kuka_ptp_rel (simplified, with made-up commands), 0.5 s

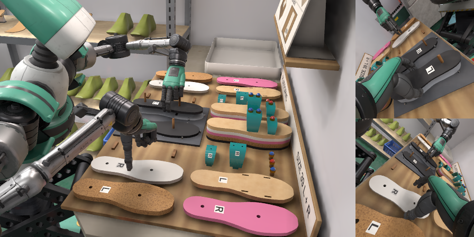R joints 93 90 -57 141 117 -65 -23, 372 -173 84, 1 0 -100, 28 96 0, 86, tips 15 -4 125, 24 97 126, 6 97 125, -10 40 66, -21 39 59. L joints 96 60 -66 107 119 -84 -59, 478 159 54, -1 -1 -100, 28 96 -1, 60, tips 15 -10 124, 24 -84 126, 6 -87 125, -10 -43 56, -22 -42 51. Torso joints 93. Base. Camera 434 -835 581, 6 86 -51, 100 -7 0

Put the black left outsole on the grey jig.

R: PTP_REL {A1 4.22, A2 20.00, A3 -8.01, A4 -0.65, A5 11.45, A6 -2.29, A7 -22.78}
R: GRIP(85.4)
L: PTP_REL {A1 0.19, A2 -0.09, A3 0.09, A4 -0.04, A5 0.05, A6 -0.12, A7 0.13}
L: GRIP(44.8)
SET_torso({t1 -0.9})
